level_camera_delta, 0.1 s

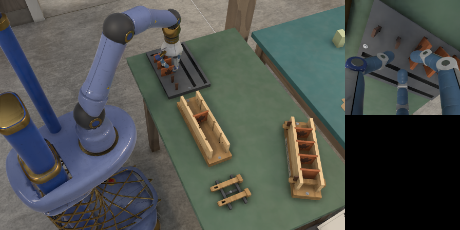R -14 1046 1043, 0 100 -1, -36 1 93, 30, tips 0 -23 147, 20 11 146, -20 12 147. Base. Camera 1153, -1 81 59, 100 1 0

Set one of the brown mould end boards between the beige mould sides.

R475504552501500500500i499500500m500500500 B500500500
